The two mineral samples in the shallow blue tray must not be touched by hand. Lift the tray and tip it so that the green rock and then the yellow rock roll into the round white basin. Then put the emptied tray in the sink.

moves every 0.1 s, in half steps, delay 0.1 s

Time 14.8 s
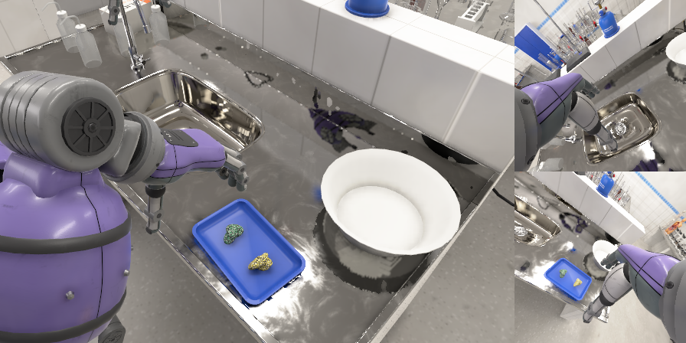C547 R480596327500600500572500570096t515488623i521606624m504606625r487607622e449607268 L443582434500600500428500430096t515512623i521394624m504394625r487393622e368565455

hold
L500498500
R500502500e493496495 L500492500e502496501
Re487490490 L498484499e502492501
Re480486485 L498478499e503486499
R500502500e477482482 L498474499e501480498
Re473478481 L501468498e500472496
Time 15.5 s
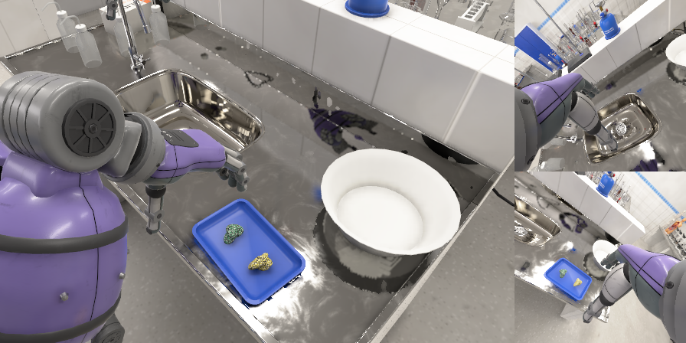C547 R480596327500600500572500570096t515488623i521606624m504606625r487607622e445605266 L443578433500600500428500430096t515512623i521394624m504394625r487393622e369562455

Re470474479 L501462498e500466496
Re468472478 L500460500501500498500e497462497
Re468468478 L500458500e495458496
Re469468481 L500460500e496460494
Re471468482 L500456500e497458492
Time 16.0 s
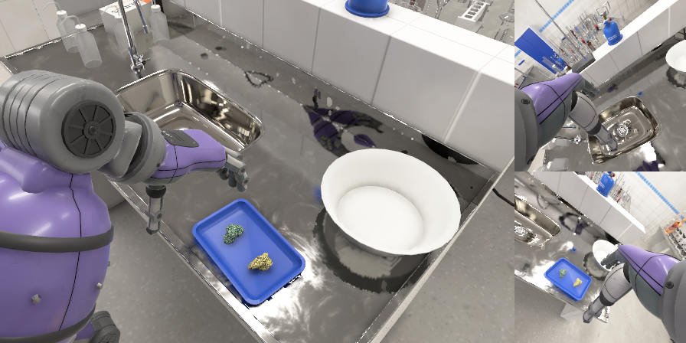C547 R480596327500600500572500570096t515488623i521606624m504606625r487607622e438597260 L443568433501600500428501430096t515512623i521394624m504394625r487393622e368552453

Re473468482 L500458500e497458492
Re474466483 L500462500e495460491
R500500500e478468485 L500466500e495462491
Re483474489 L500472500e496470494
R500498500e487478490 L500474500e496472494
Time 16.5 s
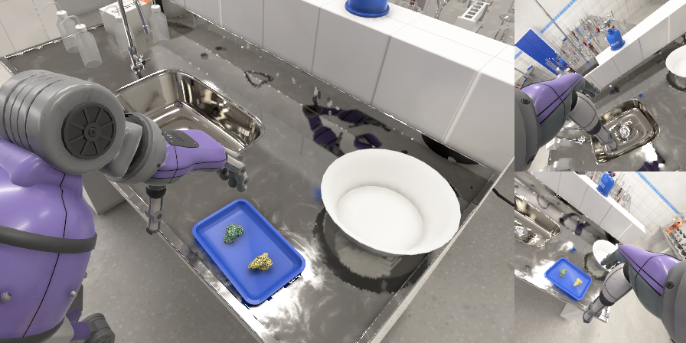C547 R480596327500600500572500569096t515488623i521606624m504606625r487607622e432590257 L443558433501600500428501430096t515512623i521394624m504394625r487393622e367543452

Re490484492 L501486503499500502500e497484497
R500496500 L501492503e499490497
L504498502
R500498500 L502500501
hold
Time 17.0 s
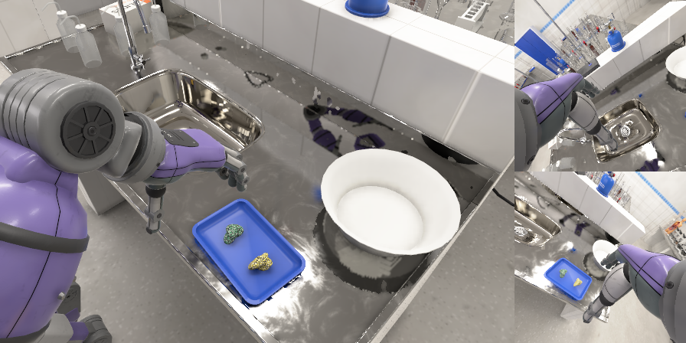C547 R480596327500600500572500569096t515488623i521606624m504606625r487607622e430586255 L443555434500600500428500431096t515512623i521394624m504394625r487393622e366539451

hold
R513510499503500499500t500502501i500498501m500498500r500498500
R531526498504500495500t500507501i500493501m500492500r500492500e501520503
R553542498507500494500t500511501i500489501m500488500r500488500e503534503
R565554498508500490500t500512501i500487500m500488500r500488500e497532503 Le500500500
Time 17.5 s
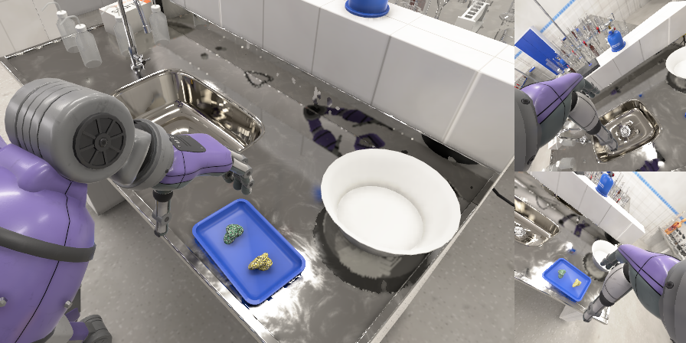C547 R484600327502600502572497570093t515493624i521600625m504601625r488602622e430590256 L443554434500600500428500431096t515512623i521394624m504394625r487393622e366539451

R567566499509500489500t500512500i500489500m500488500r500488500e491518496
R564566502512500487500t500512500i500488500m500488500r500488500e486512497 Le500500500
R557574504512500487500t500511500i500488500m500488500r500488500
R551574508512500486500t500512500i500488500m500488500r500488500
R540586512515500484500t500511500i500488500m500488500r500488500
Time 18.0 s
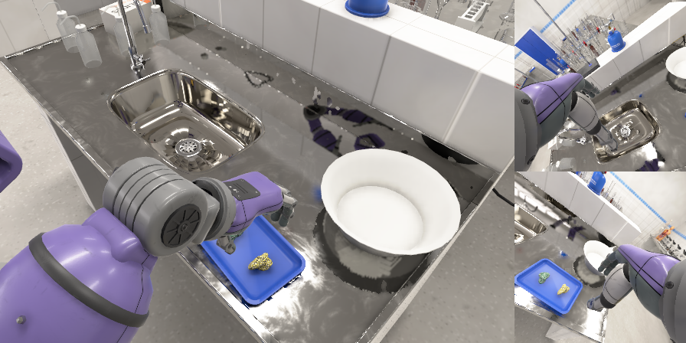C547 R501617328511599511571484569056t515511625i521581625m504582625r488582622e428594255 L443554434500600500428500431096t515512623i521394624m504394625r487393622e367539451

R527586518516500483500t500510500i500488500m500488500r500488500 L500500500
R508590523516500483500t500509500i500488500m500488500r500488500
R489588526516500483500t500510500i500494500m500495500r500495500e476524497
R471584529516500483500t500505500i500496500m500495500r500495500e465530495
R456576530515500484500t500504500e454554501
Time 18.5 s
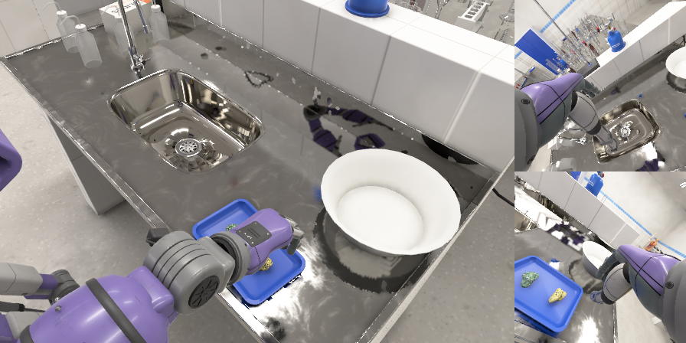C547 R505640334525594524567466566025t515526625i521565626m504567625r488567622e423601255 L443555434500600500428500431096t515512623i521394624m504394625r487393622e367539451

R439570534515500484500t500502499i500497499m500498499e439574508
R433562533513500488500t501511497i500493498m500497499e428582514
R428554534510500491500t500502500i500499500m500499500
R430546530507500494500t500507498i500497499m500498499
R441534524t501511497i500495499m500496499
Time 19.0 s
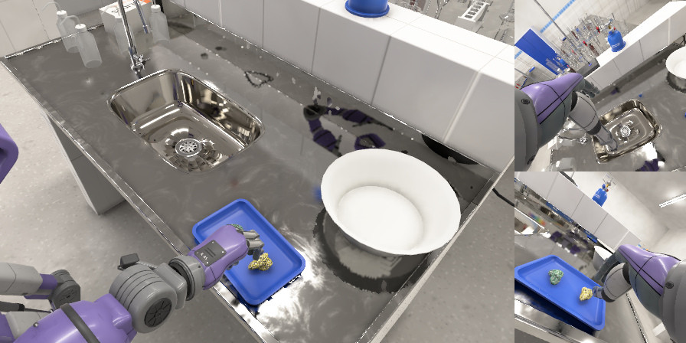C547 R491656342535588533563452561013t516533623i521560624m504563625r488564622e408618258 L443555434500600500428500430096t515512623i521394624m504394625r487393622e367539451

R459522516t500497501i500503501m500501501
R480512507500498500500m500502501
hold
R500500500i500502500
hold
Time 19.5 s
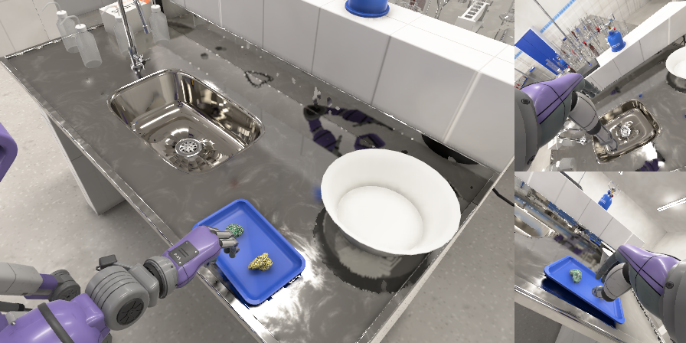C547 R482661346536587535561450561018t515530624i521564626m504564625r488564622e398624261 L443555434500600500428500431096t515512623i521394624m504394625r487393622e367539451

R500502500
R503522499
R503542499
R503548499
R500542500
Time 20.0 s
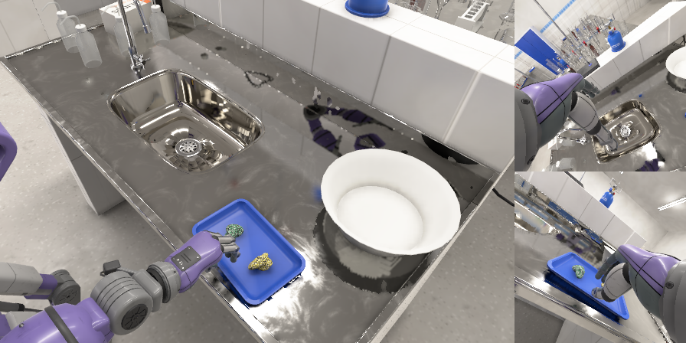C547 R482668346536587535561450561019t515530624i521564625m504564625r488564622e399626262 L443555434500600500428500431096t515512623i521394624m504394625r487393622e367539451

R500532500
R500522500
R500512500
hold
hold
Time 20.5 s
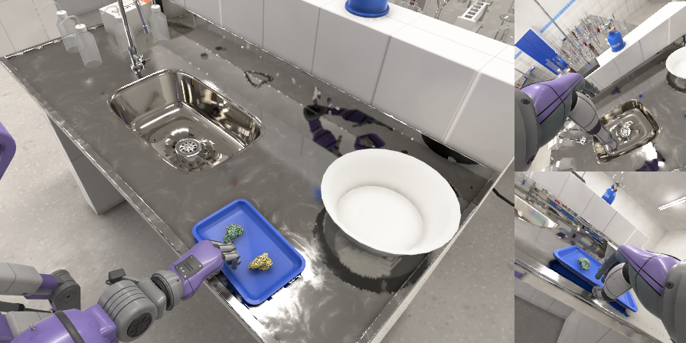C547 R482672346536586535561450561016t516533624i521564625m504564625r488564622e399627263 L443555434500600500428500431096t515512623i521394624m504394625r487393622e367539451

Rt499496501
Rt499495501
R504502502t499494501
R507504505
R510504506t499494501
R510502506t499494501
R510504506
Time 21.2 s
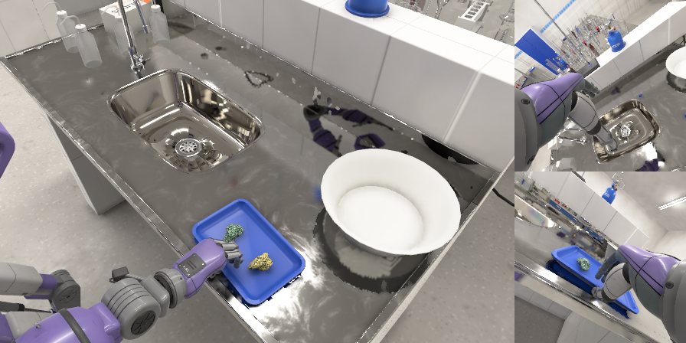C547 R483673347536587535561450561018t515530624i521564625m504564625r488564622e400628263 L443555434500600500428500431096t515512623i521394624m504394625r487393622e367539451

R509506506
R507506505
hold
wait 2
R500506500t500498500i500495500m500495500r500495500
R498508499t500499500
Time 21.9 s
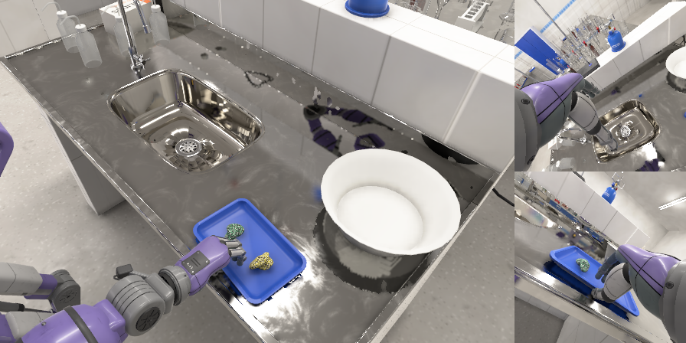C547 R485672348536587535562450561019t515529624i521564625m504564625r488564622e402629264 L443555434500600500428500431096t515512623i521394624m504394625r487393622e367539451

R497508497i500495500m500495500r500494500
R497506497i500495500m500495500r500494500
R497506497i500495500m500495500r500494500
R494504498i500495500m500495500r500494500
R494504498i500495500m500495500r500495500
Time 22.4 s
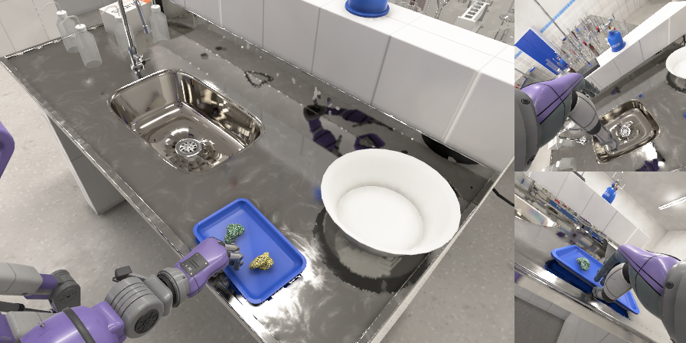C547 R484673347536587535561450561008t515533623i521556626m504556625r487556622e401629264 L443555434500600500428500431096t515512623i521394624m504394625r487393622e367539451

Rt500499501i500498500m500499500
R499504497t501510498i499493497m500497498
Rt503521493i499487494m500494497
R500504500t504528488i499482492m501491496r500497500
R500502500503500499500t503524489i499483492
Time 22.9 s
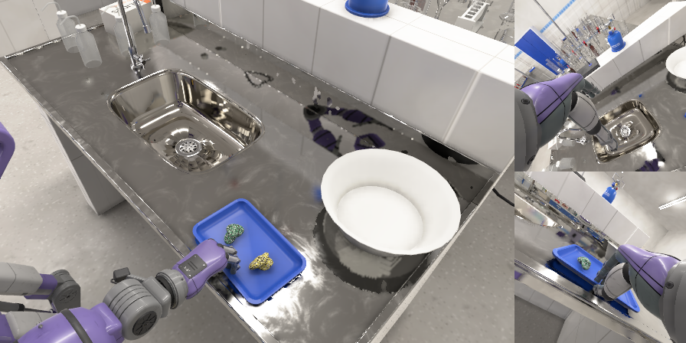C547 R483674347536587535562450561000t516538622i521551625m504551624r487551622e400628264 L443555434500600500428500431096t515512623i521394624m504394625r487393622e367539451

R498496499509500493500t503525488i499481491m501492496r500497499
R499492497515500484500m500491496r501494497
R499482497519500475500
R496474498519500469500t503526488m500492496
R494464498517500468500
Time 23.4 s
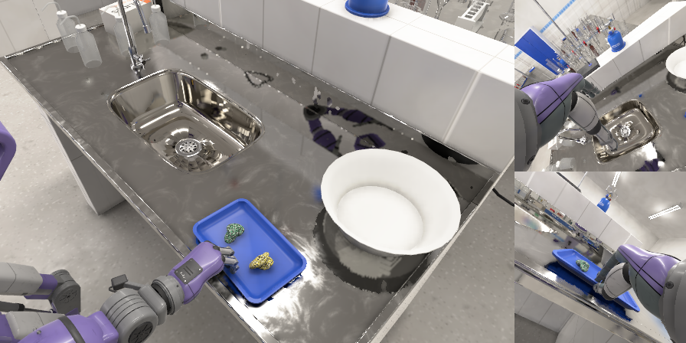C547 R484671347547577544554436555000t516539622i520551625m504550625r487549622e396628264 L443555434500600500428500431096t515512623i521394624m504394625r487393622e367539451

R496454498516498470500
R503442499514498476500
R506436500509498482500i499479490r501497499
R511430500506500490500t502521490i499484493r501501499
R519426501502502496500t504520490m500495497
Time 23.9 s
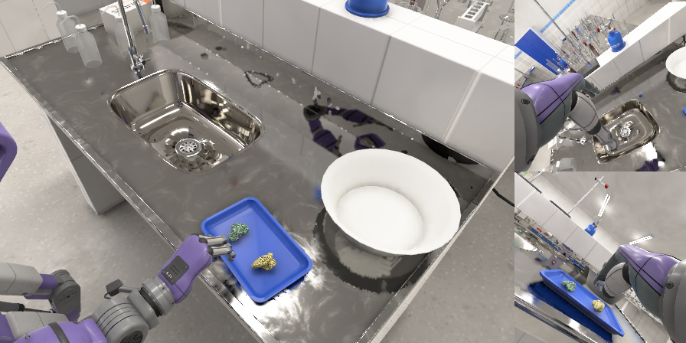C547 R484656347561559553537420547000t515545620i521549625m504547623r488544620e394626262 L443555434500600500428500431096t515512623i521394624m504394625r487393622e367539451

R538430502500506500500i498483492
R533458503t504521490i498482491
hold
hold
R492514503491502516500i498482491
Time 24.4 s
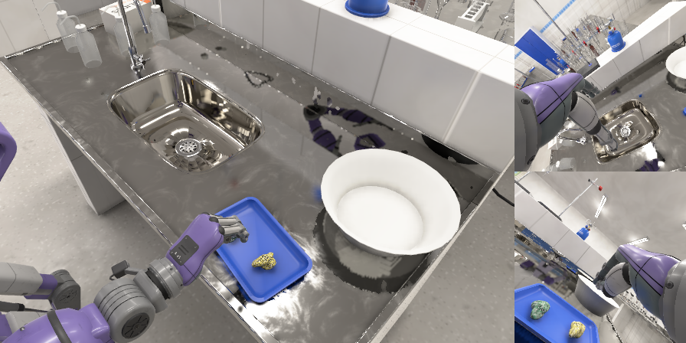C547 R490644347562559551538420546000t514546621i521550625m503547623r489547620e396627263 L443555434500600500428500431096t515512623i521394624m504394625r487393622e367539451

R486530507480504533500t503515492i499488495m501498499r499502500
R484538507479506537500t501500499i500500499m500507501r499509501
R485540505480506533500t500485502i501512501m499512502r499514502
R487540506482504527500t500481503i502514501m499516503r500511501
R490540504487502523500t500484503i501511501m500512502r500510501
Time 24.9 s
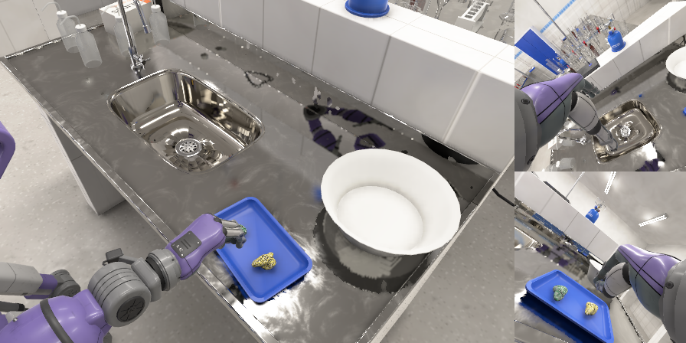C547 R486654348546580538559440554001t514540622i522556626m503555625r488557621e396631266 L443555434500600500428500431096t515512623i521394624m504394625r487393622e367539451

R495542502491502516500i500506500
R497544501494502510500m501502499
R497544501i499500499r500501500
R500542500t500501500
R500542500
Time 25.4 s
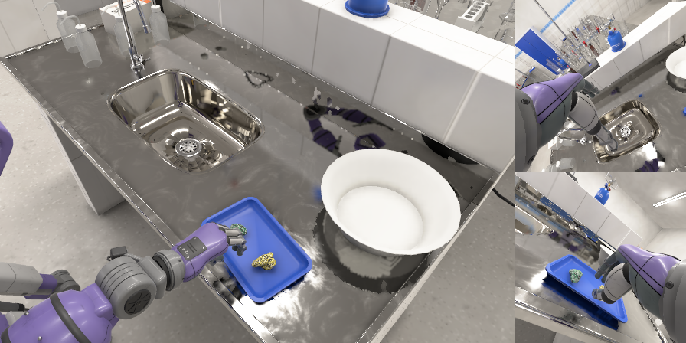C547 R485664348538587533565450557021t514528624i522565626m504564625r488565622e397633268 L443555434500600500428500431096t515512623i521394624m504394625r487393622e367539451

R500536500
R500528500t501501501i499499500m500499500
R500520500
R500510500
hold
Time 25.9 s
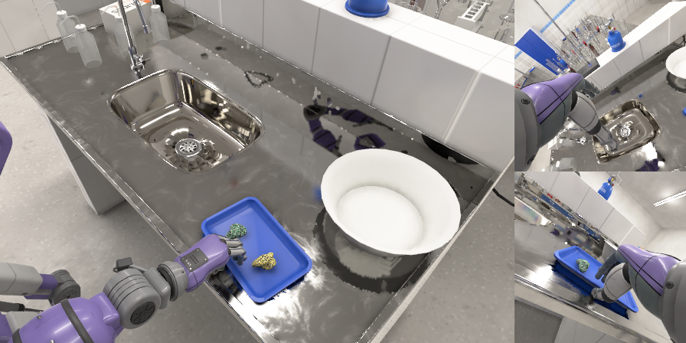C547 R485673349538587533565450557017t515531624i521564626m504564625r488564622e397635269 L443555434500600500428500431096t515512623i521394624m504394625r487393622e367539451

R500504500
Rt500498500
Rt500501500i500497500m500497500r500497500
R500504500t500503500i500494500m500495500r500495500
R500506500m500495500r500495500
R502506501t500502501i500494500m500495500r500495500
R502506501t500502501i500494500m500495500r500495500
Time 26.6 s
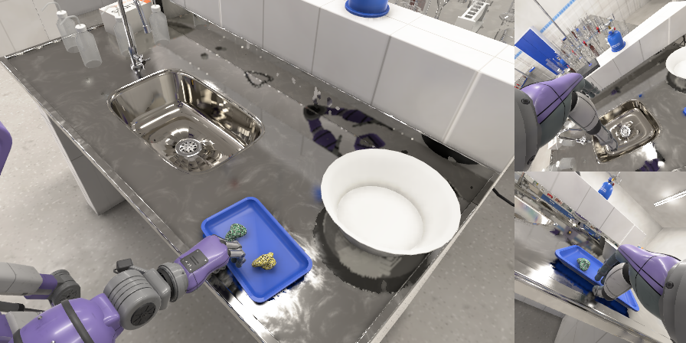C547 R485673348538587533565450557007t515536624i521558626m504559625r488560622e397635269 L443555434500600500428500431096t515512623i521394624m504394625r487393622e367539451

R502506501t500502501i500494500m500495500r500495500
Rt500503500i500499499m500495500r500495500
R500508500t499503501m500499500r500495500
R500508500t499501500i500498499m500499499r500496500
R500508500t501509496i500488496m501495497r500498499
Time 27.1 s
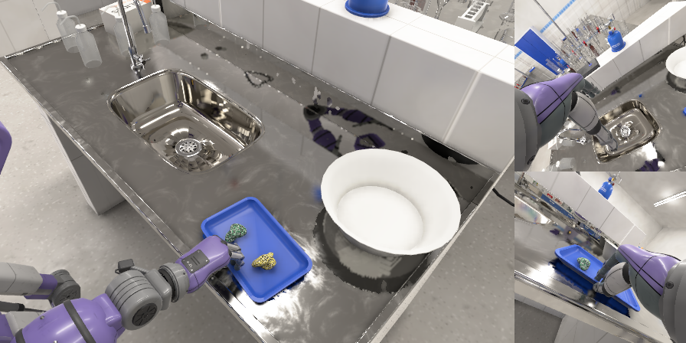C547 R485674349538586533565450557000t515541624i521556626m504554626r487553622e397635269 L443555434500600500428500431096t515512623i521394624m504394625r487393622e367539451

Rt502519490i499480493m501491495r501495498
Rt504528485i498477490m501489494r501494497
Rm500490495r501495498
Rm500491496
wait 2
R498502499503500497500
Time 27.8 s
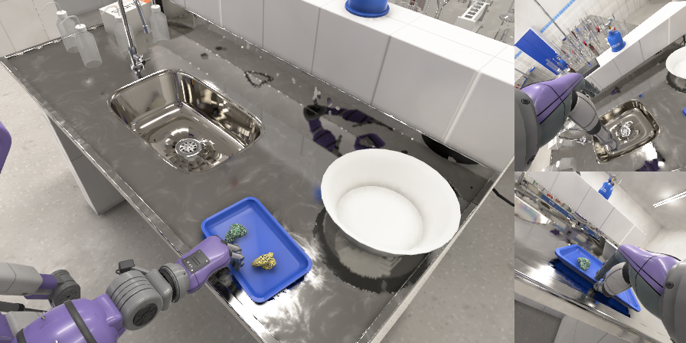C547 R485674349538586533565449557000t516542623i522554626m503553625r488552622e397635270 L443555434500600500428500431096t515512623i521394624m504394625r487393622e367539451

R496496498508500490500
R497490497513500484500
R497484497515500480500
R496482498514500476500
R496478498512500475500
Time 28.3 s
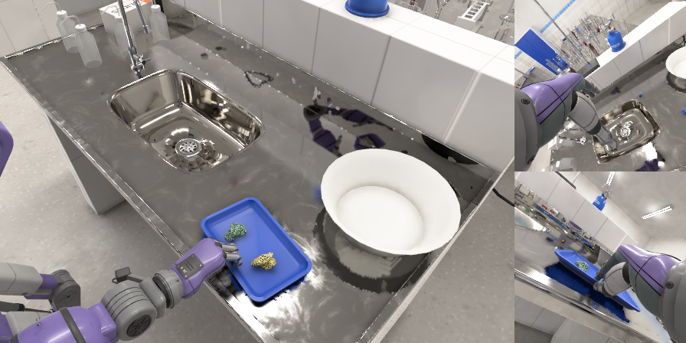C547 R485672349548578540558437552000t516542623i522554626m503552625r488552622e394635269 L443555434500600500428500431096t515512623i521394624m504394625r487393622e367539451

R496476498514500476500
R496476498513498477500
R498476499510498480500
R498478499509498484500
R498480499508500486500
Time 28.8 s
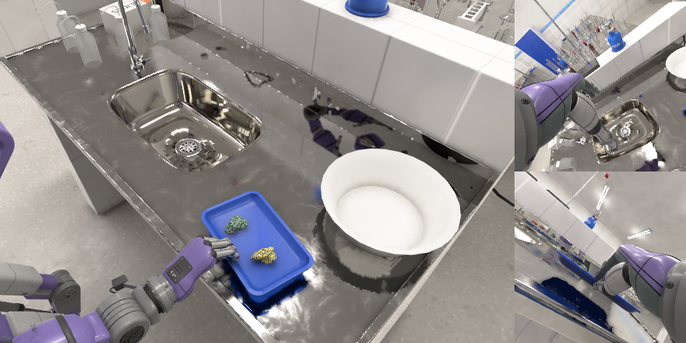C547 R485665349562561549542421545000t516542623i522555626m503552625r488552622e391634269 L443555434500600500428500431096t515512623i521394624m504394625r487393622e367539451

R500482500505500489500
R500488500
Rt502527486i497477489r501495497
hold
hold
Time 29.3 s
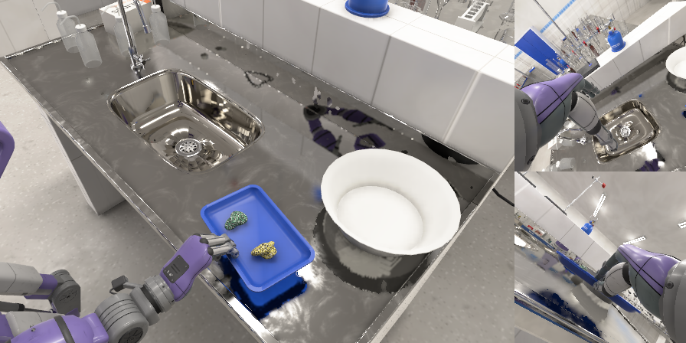C547 R485662349565557550539419543000t516542623i522555626m503552625r488551621e390634269 L443555434500600500428500431096t515512623i521394624m504394625r487393622e367539451

hold
hold
R502488501
R502474501
R506458500
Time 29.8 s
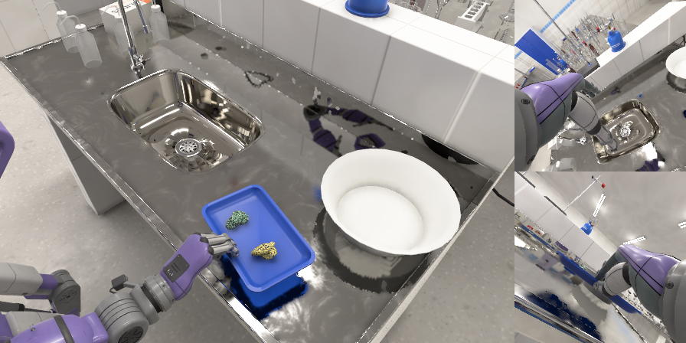C547 R485660349565558550539419543000t516542623i522555626m503552625r488551621e390634269 L443555434500600500428500431096t515512623i521394624m504394625r487393622e367539451

R513444501501502498500
R523434501501504498500
R536434502501506498500
R557442504501508498500
R574450504498510499500
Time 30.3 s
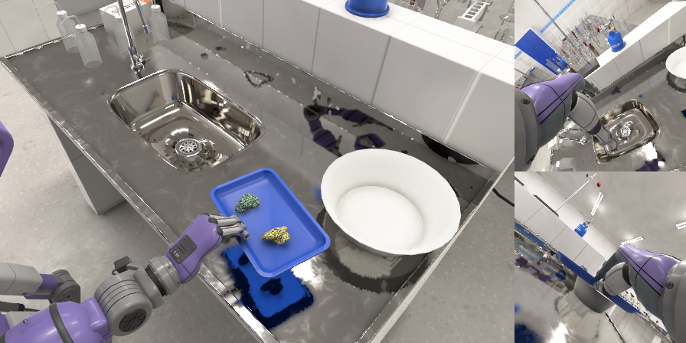C547 R494645349567558547540419542000t516542623i522555626m503552625r488551621e394636270 L443555434500600500428500431096t515512623i521394624m504394625r487393622e367539451

R587466505498510499500
R591478504500510500500
R595488506500510500500
R593494505499510497500
R593498505499510497500
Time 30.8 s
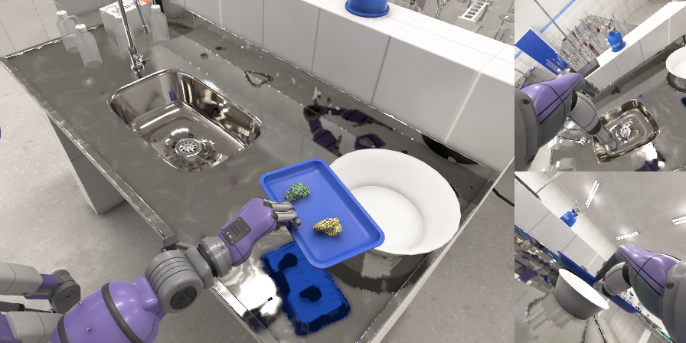C547 R518640350570559540545420539000t516542623i522555626m503552625r488551621e414642279 L443555434500600500428500431096t515512623i521394624m504394625r487393622e367539451

R594500503498510499500t501526487r500497498
R593504505498510499500
R593506505498510499500
R572506503498508499500
R549504502500506500500
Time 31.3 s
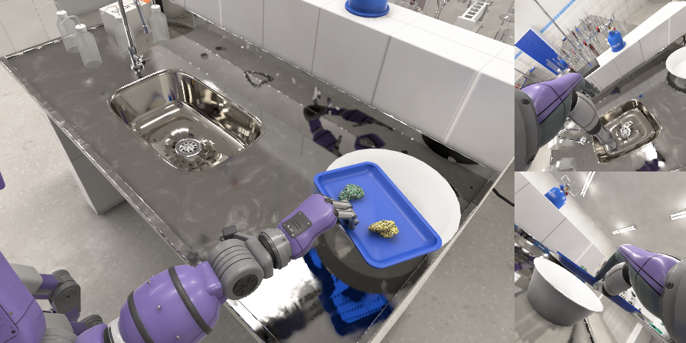C547 R542641351573560534548421537000t516542623i521555626m503552625r487552621e432641289 L444555434500600500428500431096t515512623i521394624m504394625r487393622e367539451

R523500501501504498500
hold
R500500500
hold
hold
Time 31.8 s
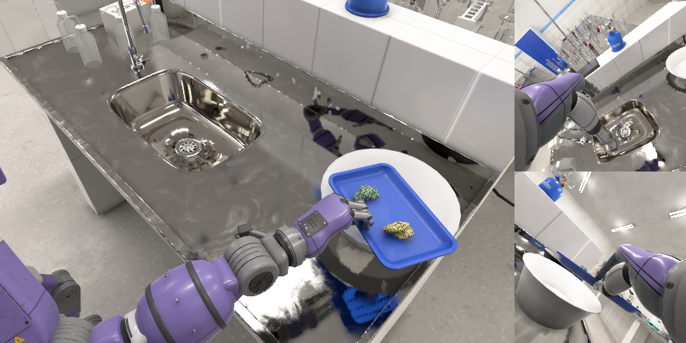C547 R545641351573560532549420536000t516542623i521555626m503552625r487552621e434641291 L443555434500600500428500431096t515512623i521394624m504394625r487393622e367539451

hold
hold
hold
R501484503493500512500
R505470504485498526500
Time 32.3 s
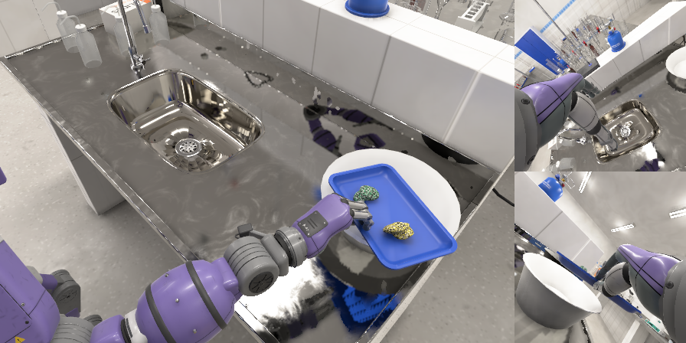C547 R545640352571563531552423537000t516542623i521555626m503552625r487552621e435640290 L443555434500600500428500431096t515512623i521394624m504394625r487393622e367539451

R509464506484500530500
R509468506482500527500e550458499
R511466509479502524500t500526487i498476488
R513466510478502521500
R516472509482502518500
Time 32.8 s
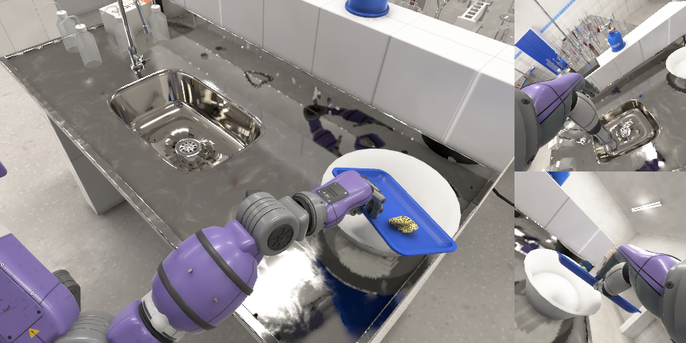C547 R547633353553583518569446549000t516542623i520555626m503552625r487552621e448628290 L443555434500600500428500431096t515512623i521394624m504394625r487393622e367539451

R518478509483502515500
R516488509481500505500
R515496506477496493500
R516502504473494482500t501525488m502490494r501494497
R513504505470494477500
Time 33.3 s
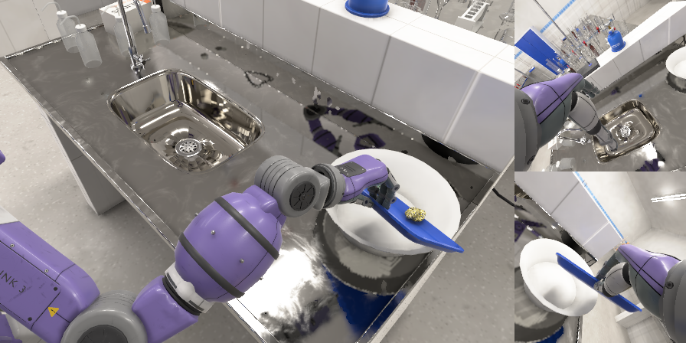C547 R551631354550587503570458558000t515542623i520556626m503553626r487553622e456621293 L443555434500600500428500431096t515512623i521394624m504394625r487393622e367539451

R514508503474494474500
R514514503476492473500
R515516500477492471500
R517516500480494470500
R516514502480496468500
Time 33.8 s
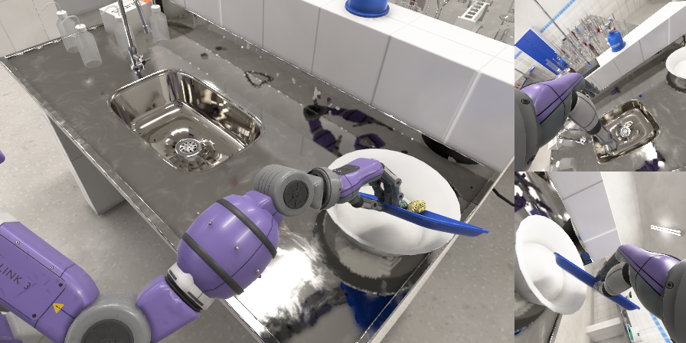C547 R557634354571569486555459573000t515542623i520555626m505554626r487554622e455623295 L443555433500600500428500431096t515512623i521394624m504394625r487393622e367539451

R514514503483496467500
R513512501485498468500
R512510503482498469500
R510504506476496473500i499477489r502491496
R508500512473492476500
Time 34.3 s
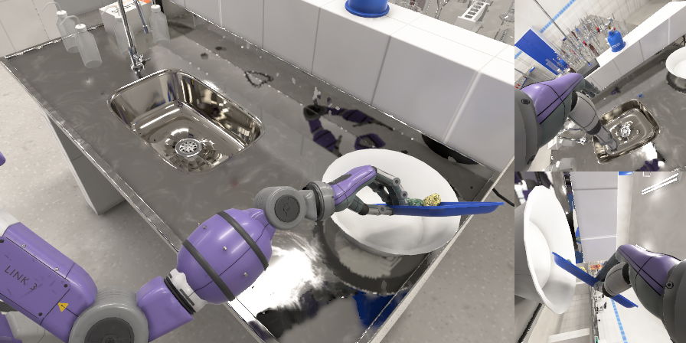C547 R561636355586545478542460582000t515542623i520554626m506554626r487556623e451631299 L443555434500600500428500431096t515512623i521394624m504394625r487393622e367539451

R507496516468494478500
R502492522463496479500
R498488527458498481500t502525488i498480491r501488494
R494486530457500483500
R492486531458502481500
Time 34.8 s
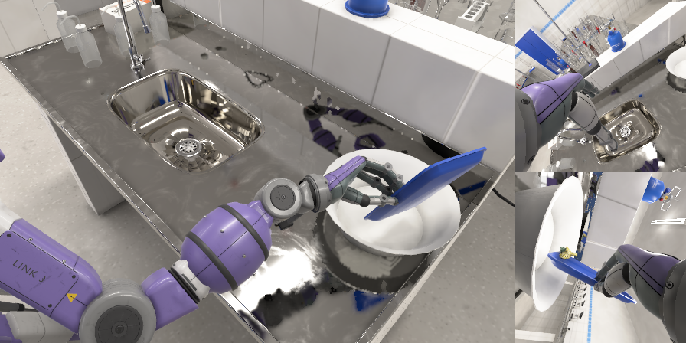C547 R562634360593523471534482592000t515541623i521552626m506554626r487556623e453631302 L443555434500600500428500431096t515512623i521394624m504394625r487393622e367539451

R491490533461504480500t503527487m499491495r502492496
R490492530461506478500i498480490r501495498
R489490528464506477500
R492494519478504485500
R496496509491502494500
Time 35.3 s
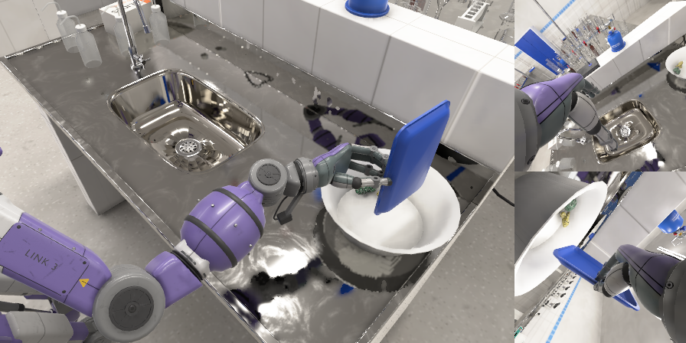C547 R559630368593493463537508593000t515541624i519552626m504552625r487551621e454633310 L443555434500600500428500431096t515512623i521394624m504394625r487393622e367539451

hold
hold
R485484511508500507500
R463466528517498518500
R437454550527496530500
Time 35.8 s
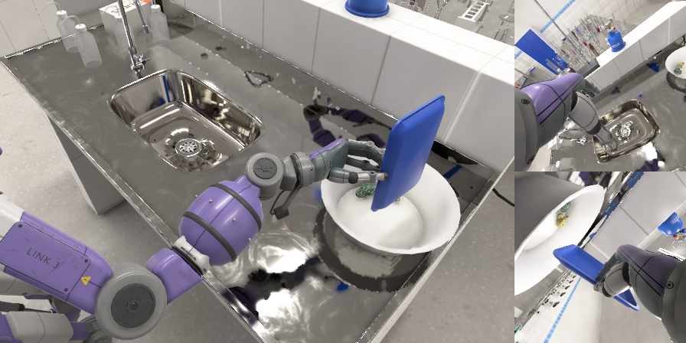C547 R556627370593500463537506593000t515541624i519552625m504552625r487552621e455632310 L444555434500600500428500431096t515512623i521394624m504394625r487393622e367539451

R417454568532496539500
R409460575533494541500
R405466580534494544500e510500549
R406474578534496544500
R405480580536496545500
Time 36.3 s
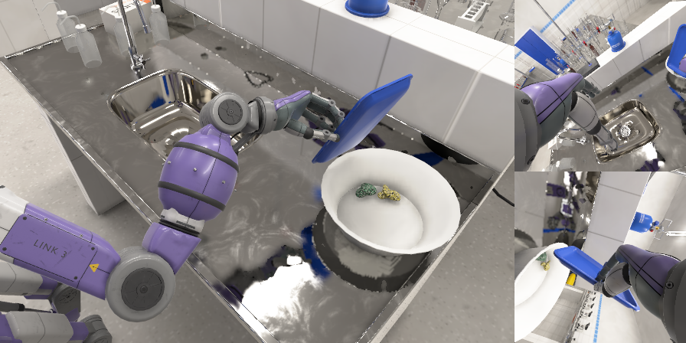C547 R532619390586544474533492594000t515541624i519552626m504552625r487552621e457631319 L443555434500600500428500431096t515512623i521394624m504394625r487393622e367539451

R406486578536496545500
R405490580536496545500
R406496578537496543500
R406500578537496543500
R407506575535496542500
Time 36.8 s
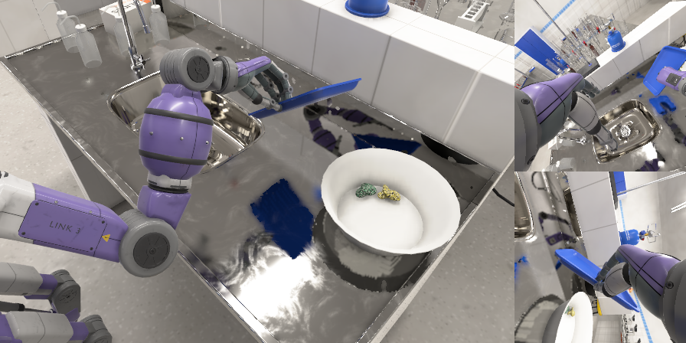C547 R509618409565576495535477591000t515541624i519553626m504552625r487551621e454634335 L443555434500600500428500431096t515512623i521394624m504394625r487393622e367539451

R409510575535494542500
R412518574535494542500
R410524574534496544500e460522534
R411530572530496538500e477516508
R412534572526496532500e492508493
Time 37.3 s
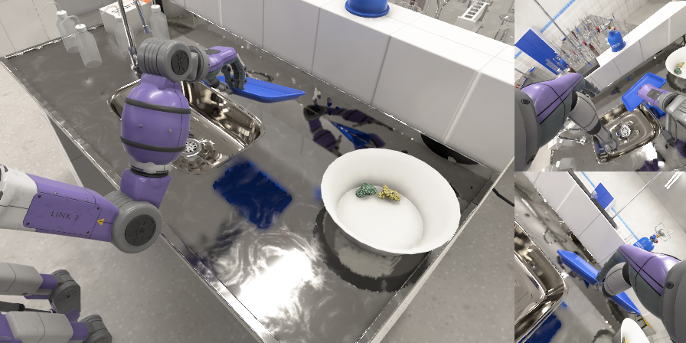C547 R481624432527593526544464582000t515541623i519553626m504552625r487550621e442641349 L443555434500600500428500431096t515512623i521394624m504394625r487393622e367539451

R412542572513498522500e498500499
R412550572497500512500e502492516
R418558570491500507500e503486529
R423566568488498508500e511478532
R433574559485498509500e516472530
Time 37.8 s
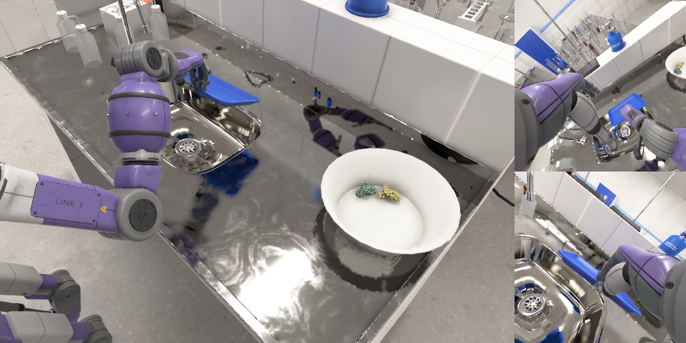C547 R458639451514596525548471583000t515541623i519554626m504552625r488550620e443638354 L443555434500600500428500431096t515512623i521394624m504394625r487393622e367539451

R441582550484500508500e504478532
R453588541486500507500e484496530
R463592533489500506500e471510523
R476592523491500505500
R485592516494500504500
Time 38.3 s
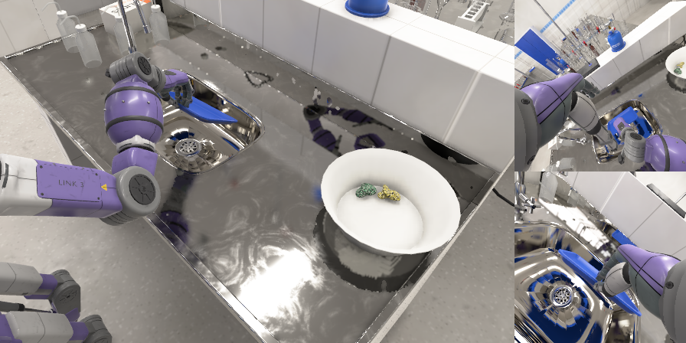C547 R446662461508599513550485585000t515541623i519554626m504552625r488550620e439637361 L443555434500600500428500431096t515512623i521394624m504394625r487393622e367539451

R491594507494498504500
R497590503494498504500
R502582501494500504500
R502574501494502504500
R499566497495502502500
